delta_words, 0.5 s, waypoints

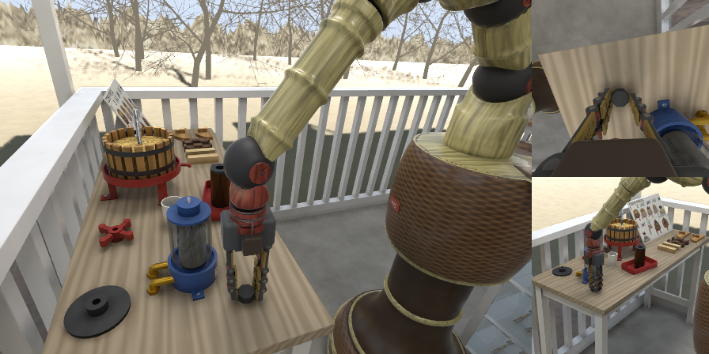R -10 463 409, 1 100 0, -97 1 -25, 35. Camera 492, 3 45 89, 100 -6 0

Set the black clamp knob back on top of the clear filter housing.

R left 8 up 132 away 4 ccw 32 close 9
